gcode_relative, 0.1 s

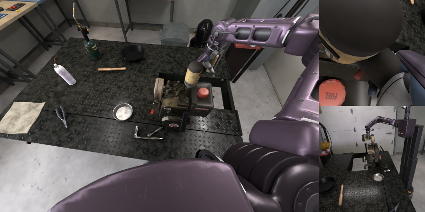R 472 -313 393, -38 -31 -87, 65 58 -49, 21, tips 14 -7 102, 17 32 82, 4 21 61, -8 22 62, -15 27 69. Base. Head -12 60. Camera 119 -20 809, 48 -10 -87, -21 -98 0

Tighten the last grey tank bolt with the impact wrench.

G91 G1 X0.0 Y0.0 Z0.0 A0.0 B0.0 C0.0 S17.6
